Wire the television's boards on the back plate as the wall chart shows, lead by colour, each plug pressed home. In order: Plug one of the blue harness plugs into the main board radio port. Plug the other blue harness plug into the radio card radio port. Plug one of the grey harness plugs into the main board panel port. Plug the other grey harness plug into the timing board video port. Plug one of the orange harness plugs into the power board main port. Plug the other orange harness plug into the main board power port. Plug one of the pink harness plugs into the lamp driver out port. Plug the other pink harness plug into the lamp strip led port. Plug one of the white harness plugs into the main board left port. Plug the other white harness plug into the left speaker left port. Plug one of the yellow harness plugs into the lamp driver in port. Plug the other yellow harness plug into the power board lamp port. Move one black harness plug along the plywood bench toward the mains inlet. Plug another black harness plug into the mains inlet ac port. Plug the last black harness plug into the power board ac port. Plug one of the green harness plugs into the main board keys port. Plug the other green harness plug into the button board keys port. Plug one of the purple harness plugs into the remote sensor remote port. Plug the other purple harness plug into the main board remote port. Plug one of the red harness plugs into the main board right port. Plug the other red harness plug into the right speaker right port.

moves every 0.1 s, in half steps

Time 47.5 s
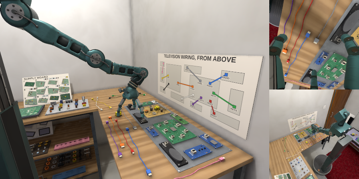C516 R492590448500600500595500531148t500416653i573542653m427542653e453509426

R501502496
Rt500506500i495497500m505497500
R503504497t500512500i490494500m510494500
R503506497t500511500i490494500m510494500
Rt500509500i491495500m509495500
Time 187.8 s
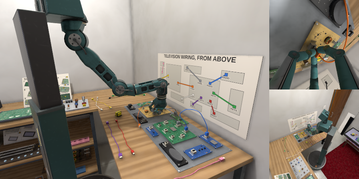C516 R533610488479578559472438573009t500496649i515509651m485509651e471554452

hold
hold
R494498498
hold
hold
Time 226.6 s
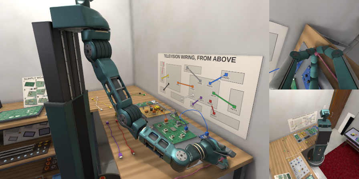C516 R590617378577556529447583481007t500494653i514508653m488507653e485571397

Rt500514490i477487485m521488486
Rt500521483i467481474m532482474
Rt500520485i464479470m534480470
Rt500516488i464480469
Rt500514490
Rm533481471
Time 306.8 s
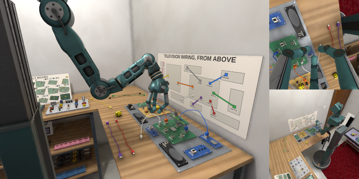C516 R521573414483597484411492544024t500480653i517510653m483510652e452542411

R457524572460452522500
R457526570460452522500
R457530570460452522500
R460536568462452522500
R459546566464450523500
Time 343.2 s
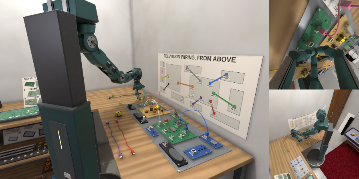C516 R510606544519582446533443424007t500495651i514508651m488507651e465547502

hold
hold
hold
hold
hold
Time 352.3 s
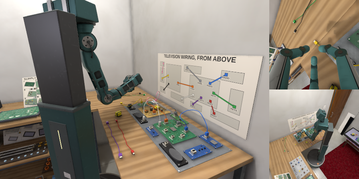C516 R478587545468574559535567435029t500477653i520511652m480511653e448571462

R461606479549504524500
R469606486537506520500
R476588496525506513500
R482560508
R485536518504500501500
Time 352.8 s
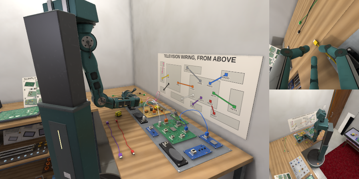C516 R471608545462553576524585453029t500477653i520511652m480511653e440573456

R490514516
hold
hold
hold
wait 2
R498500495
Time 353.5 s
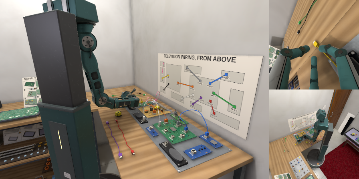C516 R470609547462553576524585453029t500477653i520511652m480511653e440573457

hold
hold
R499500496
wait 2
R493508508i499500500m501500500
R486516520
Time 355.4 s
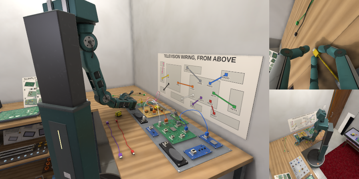C516 R465616558462553576524585453025t500478653i518510652m482510652e443572462

Rt500505500i496498500m504498500
Rt500505500i496498500m504497500
Rt500505500i501500500m500500499
Rt500505500m500500499
Rt500505500
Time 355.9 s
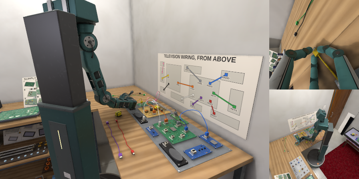C516 R465617558462553576524585453017t500487653i516509653m484509653e443572462

Rt500505500
Rt500505500
Rt500505500
Rt500503498i495497498m504497498
Rt500510493i484491491m516491491
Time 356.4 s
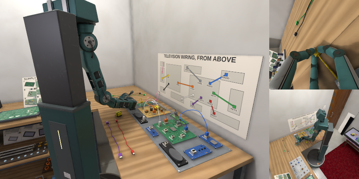C516 R465617558462553576524585453011t500494652i516509652m485509652e443572462

Rt500518486i473484481m527485481
Rt500522483i467481473m533481473
Rt500517487
Rt500515489
hold
Rt500514490i467482474m533482474
Ri467482473m533482473
Rt500494503
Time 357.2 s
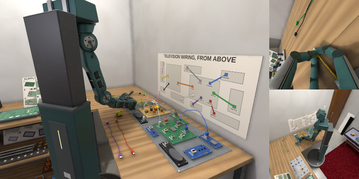C516 R465617558462553576524585453005t500501647i513508651m487508651e444572462

Rt500492505
Rt500490505
Rt500493504
Rt500501500
Rt500505497
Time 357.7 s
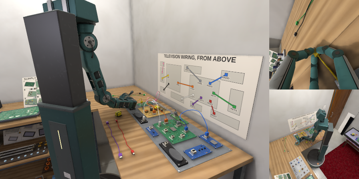C516 R465617558462553576524585453009t500492652i513508651m487507651e443572462

hold
hold
hold
hold
R500484500497498497500
R505468504494496493500
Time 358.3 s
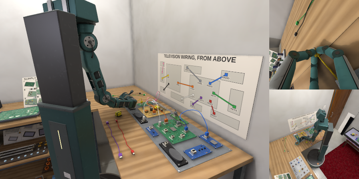C516 R465615558462554575526584452007t500496649i513508651m487507651e443572462

R510448508491494490500
R516434510487496489500
R527420512483500489500
R538416512476506489500
R558418511471514492500
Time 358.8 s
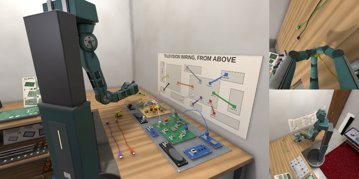C516 R473597561468569565533572439007t500496649i513508651m487507651e444572464

R574424508468520495500
R592432506468524495500
R600438500470526493500
R603446491472526490500
R605454481473526486500
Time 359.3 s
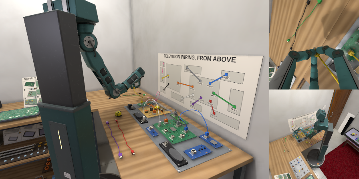C516 R498581561486586548521551416006t500496649i513508651m487507651e458566474

R601466469471520481500
R594478458466512481500
R588492447459504485500
R580504438454500492500
R567514433451498495500
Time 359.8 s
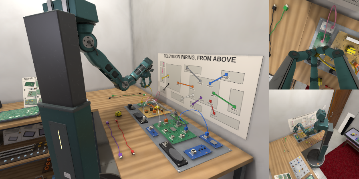C516 R522579548500599517519517403006t500496649i513508651m487507651e474555482

R550524433450498497500
R533536438453498495500
R518548445453496494500
R501562449448490490500
R491568454444484484500
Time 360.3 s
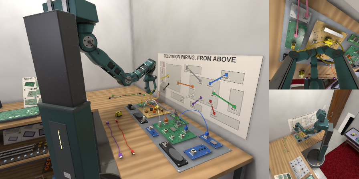C516 R529591533506596472524472407006t500496649i513508651m487507651e478549487

R484566462447480481500
R483556470456478482500
R487548483473484488500
R496538494490494492500
R501528498
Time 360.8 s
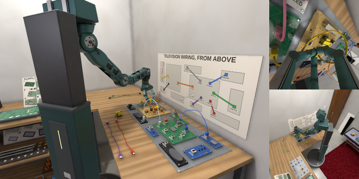C516 R527605527519583448531444423006t500496649i513508651m487507651e472550492

R502518501
R502506501506500496500
hold
hold
hold
hold
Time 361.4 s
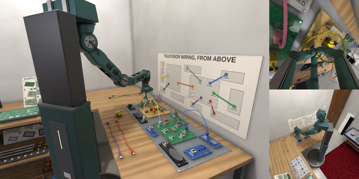C516 R527609527519583448531445422006t500496649i513508651m487507651e472551491

hold
R504484506
R505484508
hold
hold
hold
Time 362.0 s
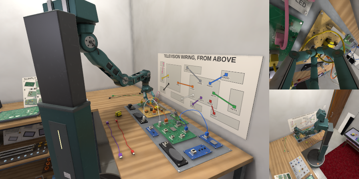C516 R527609527519583448531445423006t500496649i513508651m487507651e472550492

R503486503508500495500
R504488501510500495500
R504490501
R506490502508500496500
R504492501
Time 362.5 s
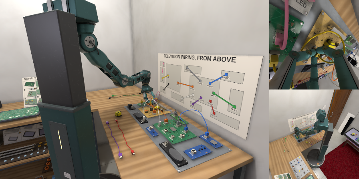C516 R527610527519585451531447421006t500496649i513508651m487507651e472551491

R504492501
R503492503
R503492503
hold
hold
hold
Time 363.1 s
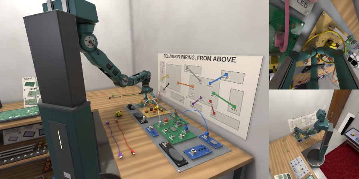C516 R527611527519585451531447421006t500496649i513508651m487507651e472551491

R504490501506500496500
R504496499508500496500
R505500498510500497500
R505502498
R505504498507500498500t500503499
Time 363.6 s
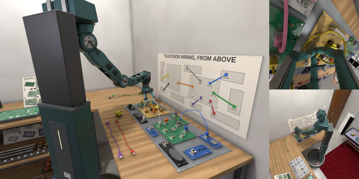C516 R527612527519586453531449420006t500496649i513508650m487507650e472552490

R505506498507500498500t500506498
R505506498509500499500t500508497
R506502496t500509496
R507504494t500509495
Rt500509493
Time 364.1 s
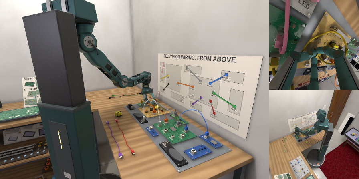C516 R527613527518588455532452419005t500498649i513508650m487507650e472552489

hold
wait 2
R505498498t500480505i499499501m501499501
R504494499t500473505i508505503m492505503
R504490501t500471505i509505503m491505503
R504484501504500495500t500491501i508505502m491505502
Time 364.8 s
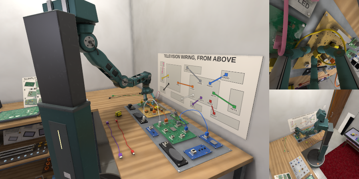C516 R527613527517587455532451419026t500479651i519511653m482511653e472553489

R501480504i502501500m497502500
R500480506m501500500
R499476508i498499499m502499499
R498468510503500497500t500501500
R497456514t500502500m501499500
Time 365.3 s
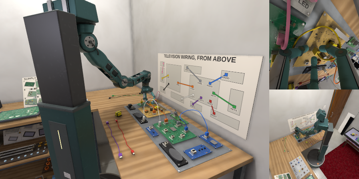C516 R527610528518587455532451419032t500475653i521512653m480512653e471553489

R496444518t500503500i499499500
R492432523
R490422528503500497500
R492422529
R493428525
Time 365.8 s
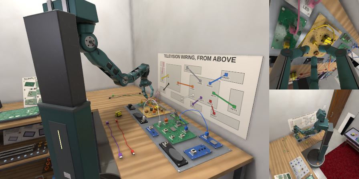C516 R524596533518587455532451419029t500478653i520511652m480511653e472549494

R489432524507500492500
R481430527510500484500
R465426538517500472500
R450422550522500463500
R427432559522496463500
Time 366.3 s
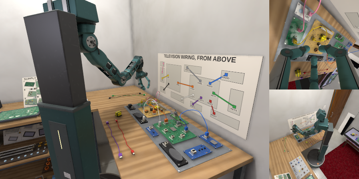C516 R518578543533587464525455414029t500478653i520511652m480511653e466551497

R411450563517492470500
R398476563513488477500
R393492561509484480500
R390504556509482482500
R387510552507480486500
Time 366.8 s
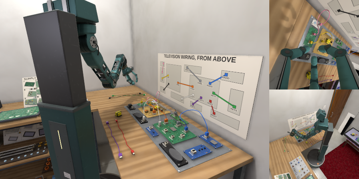C516 R494571559554582480526461412029t500478653i520511652m480511653e447556500

R388516551507480488500
R388520551505480487500
R388524549505480487500
R388524549506478489500
R387524546506478489500
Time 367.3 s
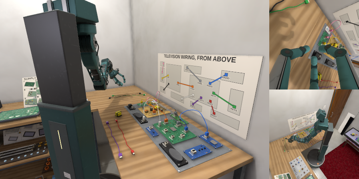C516 R466576574565576494537462415029t500478653i520511652m480511653e431559499

R388524544506478489500
R387524546506478489500
R389526547506476489500
R390526545508476490500
R396524541507478492500
